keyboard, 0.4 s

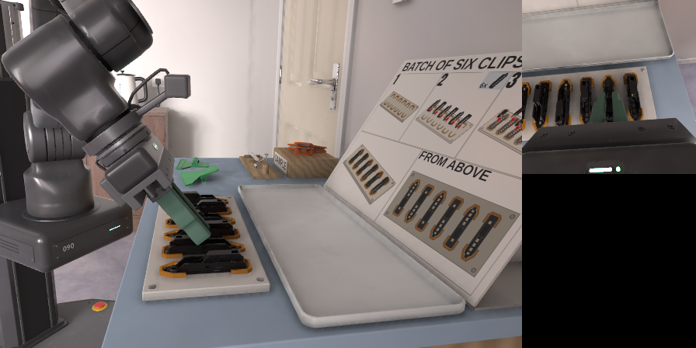R -68 174 411, 60 79 12, 20 0 -98, 11. Camera 214, 1 24 97, 100 -4 0

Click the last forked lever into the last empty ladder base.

> a1 z30
